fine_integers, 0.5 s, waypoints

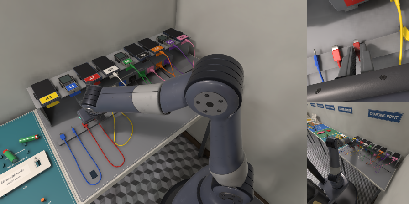R 564 196 34, 52 -2 -85, -4 -100 -1, 11. Base. Camera 59 309 597, 52 -44 -73, -66 -75 -2
56368,19577,3350,30177,-681,8516,1090,0,0,0

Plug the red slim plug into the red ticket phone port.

58761,15164,10187,30111,-646,8491,0,0,-2,-1
